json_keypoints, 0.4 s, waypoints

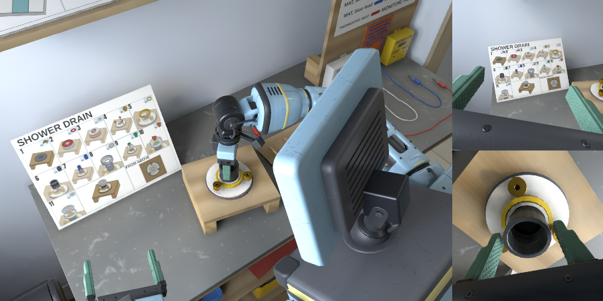R 560 -44 992, 0 0 -100, -64 77 0, 69. L 414 373 1180, 93 -36 -7, -36 -88 -29, 110. Base. Camera 18 448 1910, 49 -43 -76, -67 -74 -1
{"right": {"points": [560.6, -43.5, 1111.6, 588.6, -77.7, 991.6, 532.3, -9.4, 991.6]}, "left": {"points": [302.3, 416.1, 1188.5, 390.3, 315.5, 1161.2, 437.6, 430.4, 1199.1]}, "base": [0.0, 0.0, 0.000]}

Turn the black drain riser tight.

{"right": {"points": [560.7, -41.8, 1111.5, 575.7, -60.9, 991.5, 545.1, -23.2, 991.5]}, "base": [0.0, -0.1, 0.000]}
